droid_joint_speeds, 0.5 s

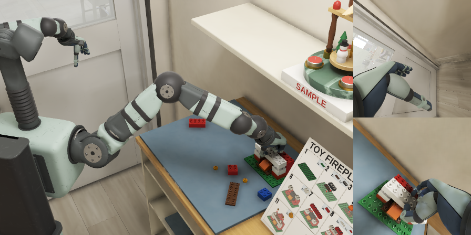R joints 157 39 -80 82 -41 -16 -2, 297 -714 83, 8 7 -99, 69 -73 1, 17, tips 14 18 91, 15 57 92, 5 38 53, -8 36 48. L joints 155 10 53 93 57 -26 -8, 516 59 234, 0 0 -100, -100 0 0, 81, tips 13 10 103, 18 -89 104, 3 -89 105, -11 -90 102. Torso joints 647. Base. Camera -806 -761 1063, 75 25 -61, 28 -96 -5

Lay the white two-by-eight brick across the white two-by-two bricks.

[-0.01, 0.01, 0.01, 0.00, 0.00, 0.01, 0.00, 0.98, 0.000, 0.000, 0.000, 0.000, 0.000, 0.000, 0.000, 0.000, 0.000, 0.000, 0.000, 0.000, 0.00, 0.00, 0.00, 0.00, 0.00, 0.00, 0.00, 0.00, 0.000, 0.000, 0.000, 0.000, 0.000, 0.000, 0.000, 0.000, 0.000, 0.000, 0.000, 0.000, 0.000, 0.000, 0.000, 0.000]
